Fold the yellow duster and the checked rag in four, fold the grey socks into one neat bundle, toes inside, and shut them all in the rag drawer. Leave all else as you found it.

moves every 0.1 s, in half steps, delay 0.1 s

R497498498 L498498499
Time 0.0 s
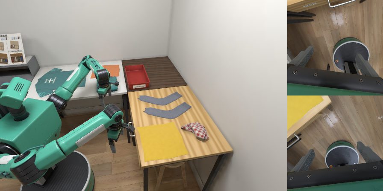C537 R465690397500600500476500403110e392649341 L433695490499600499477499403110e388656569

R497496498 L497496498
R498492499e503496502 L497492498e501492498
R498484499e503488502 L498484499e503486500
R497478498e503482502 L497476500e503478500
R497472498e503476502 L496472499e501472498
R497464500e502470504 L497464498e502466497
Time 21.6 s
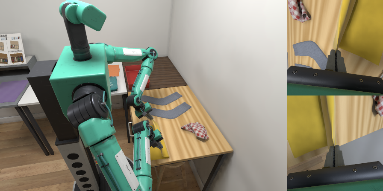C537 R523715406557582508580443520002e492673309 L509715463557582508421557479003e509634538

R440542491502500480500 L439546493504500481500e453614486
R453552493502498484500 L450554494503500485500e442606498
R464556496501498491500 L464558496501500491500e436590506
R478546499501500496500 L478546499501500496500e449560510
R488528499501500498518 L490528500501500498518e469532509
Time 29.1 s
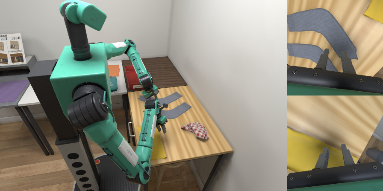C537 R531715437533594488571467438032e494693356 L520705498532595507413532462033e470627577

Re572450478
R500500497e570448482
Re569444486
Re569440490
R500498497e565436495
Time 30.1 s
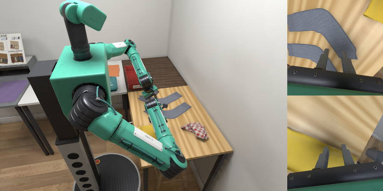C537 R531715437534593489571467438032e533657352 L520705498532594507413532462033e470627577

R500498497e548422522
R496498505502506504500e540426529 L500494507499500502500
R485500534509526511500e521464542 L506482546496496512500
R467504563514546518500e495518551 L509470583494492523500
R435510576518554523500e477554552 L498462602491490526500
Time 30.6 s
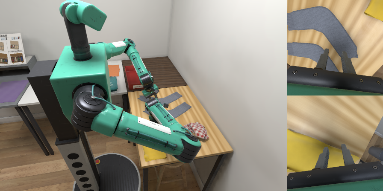C537 R530715440529595489567471431032e541644359 L520704502528596506412528461033e467624579

R412514577518556523500 L483458606491490526500
R404516574519554521500 L475460603494490525500
R410520566518550520500 L479462591494492523500
R436530547514536515500 L486472567494494518500e462474512
R460538528509522509500 L492482541497496510500
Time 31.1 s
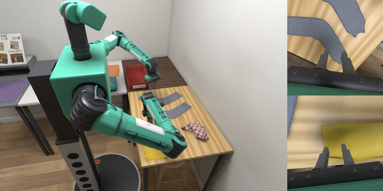C537 R507720462503600497524496403032e529664374 L517693532504600500413503451033e445611588

R482534512505510504500 L495492516501498506500
R494524501
R500512497
hold
hold
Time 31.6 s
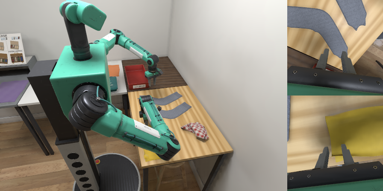C537 R504727464500600500517500401032e527668374 L517692536500600499413500450033e445610588

hold
hold
L500496497
R498498496 L499496494
L499498494
R500498497
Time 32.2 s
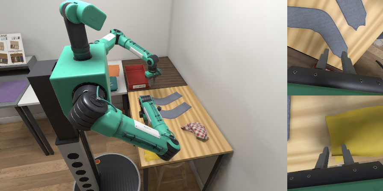C537 R504727464500600500517500402032e527668374 L517692535500600500413500450033e445610588

hold
hold
R496504492502502494500e504496498
R492510484502502487500
R484516478504502478500
R476518478505502476500
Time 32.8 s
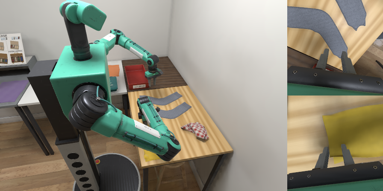C537 R503729462509600501516500401032e526668372 L517692535500600500413500450033e445610588

R470516483504500481500
R468512489503500485500
R464506491
R461500492
R463494493499500504500
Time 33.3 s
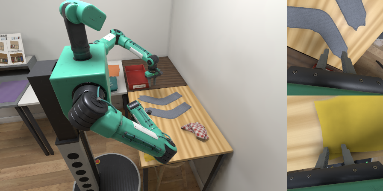C537 R494732459520598504516500401032e522672373 L517692535500600500413500450033e445610588

R471488496499500509500e498502506
R492480504497500518500e508490506
R518474516495500524500
R551476525496500522500
R570484529497500518500
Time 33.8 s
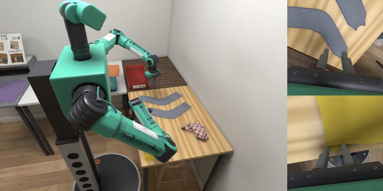C537 R496727462505600501516500401032e525670374 L517692535500600500413500450033e445610588

R564492521
R546498511500500503500
R525500503
hold
hold
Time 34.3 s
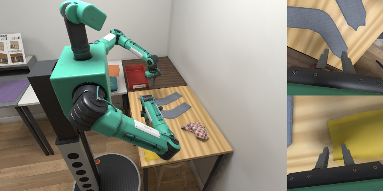C537 R507727465500600500516500401032e527667374 L517692535500600500413500450033e445610588

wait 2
R498502499
R498518499496500499500
R497534498493500500500
R497532498
R500522497
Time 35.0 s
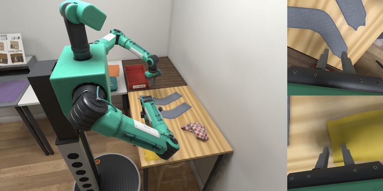C537 R506731465500600497516497401032e526669376 L517692535500600500413500450033e445610588

R499514494
R500508490500500500493
R499508487
R501506486500500500485
R501506486500500500500
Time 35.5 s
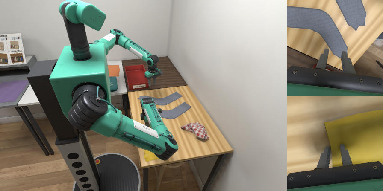C537 R507734464501600496516496401018e525669375 L517692535500600500413500450033e445610588

R499504487500500500491
R499504487500500500492
R500504490500500500495
R500504490
hold
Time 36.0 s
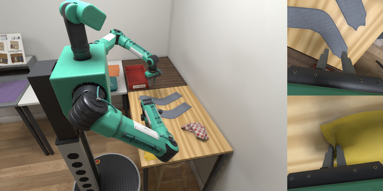C537 R507733462501600496516496401004e525669373 L517692535500600500413500450033e445610588

hold
hold
hold
R499494492506500502500
R499480487512500504500
R502460480521500505500
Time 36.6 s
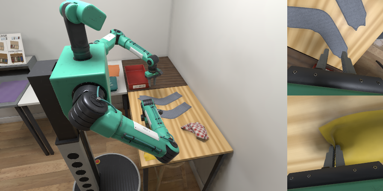C537 R507732461499600501516501401004e525669369 L517692535500600500413500450033e445610588

R505446469528500506500
R506442455531500505500
R507446443528498506500
R511454434525498506500e493472384
R513462428525500506500e484468379
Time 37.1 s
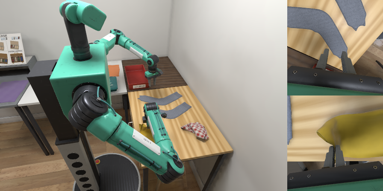C537 R510718448494596526516527405004e525664341 L517692535500600500413500450033e445610588

R512472425525500506500e470466377
R512482422524498505500e459464379
R513490418524498505500e452458382
R513498418524500505500
R513506421524500505500
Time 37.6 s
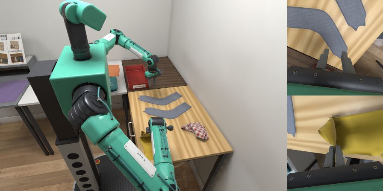C537 R514714427490588547515548414004e514654309 L517692535500600500413500450033e445610588

R512514422524500505500
R511528427524500505500
R512538432522500504500
R509550443518500503500
R504556456512500501500
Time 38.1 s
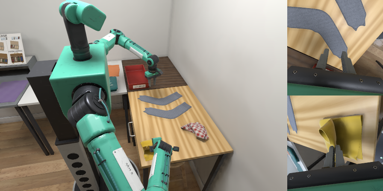C537 R517722408487576564513565425004e500645290 L517692535500600500413500450033e445610588

R503546472
R501530486502498501516
R498514496
R498502499500500500500
hold
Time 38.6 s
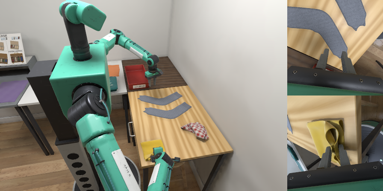C537 R518730404486574565513567427020e498646290 L517692535500600500413500450033e445610588

hold
hold
hold
R499500502
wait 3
R499498492490500497500
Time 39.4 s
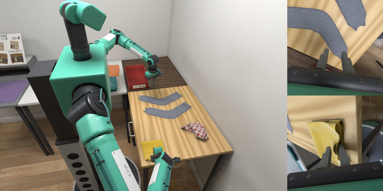C537 R518730404486574565513567427020e498646290 L517692535500600500413500450033e445610588

R501498481475500494500
R505502466457498491500e525490510
R508504459445498487500e534496522
R509498457441500487500
R509482460445500487500
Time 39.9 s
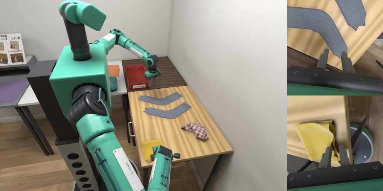C537 R519730398491591541517542411020e502644292 L517692535500600500413500450033e445610588

R512448469463498490500
R520420482481496496500
R546428504491486499500
R578454529496474499503
R604478548497466498500e570494563
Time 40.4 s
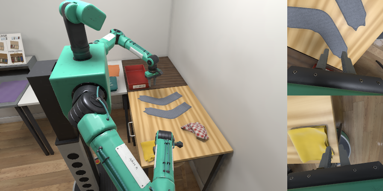C537 R526717393497599513523514404020e510641296 L516692535500600500413500450033e445610588

R617490557495464496500
R620494560495462496500
R618494558496462495500
R619494557496462495500
R619494557496462495503e557490598
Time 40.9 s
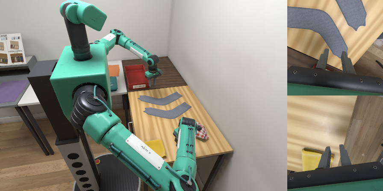C537 R560714409496600508557508419023e531641322 L517692535500600500413500450033e445610588

R621494558496462495500e554486603 L498498499
R621494558496462495500e546488610
R618494558496462495500e539490617
R617496557496464495500e532488627
R610500553496466495500e523490632
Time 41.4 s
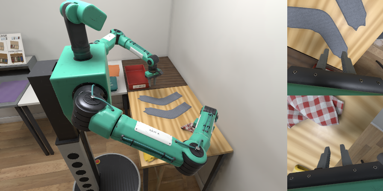C537 R593712426498600502583503444026e543637352 L517692535500600500413500450033e445610588

R599504547498468496500e512492637
R569522530499478494500
R537540514499488494500
R514544501
R502534497
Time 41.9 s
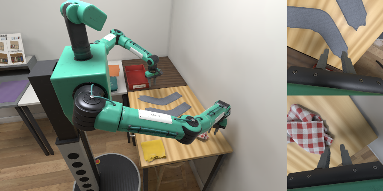C537 R613718435499600500593501463026e543638377 L517692535500600500413500450033e445610588

R498518496
hold
R497500498
hold
hold
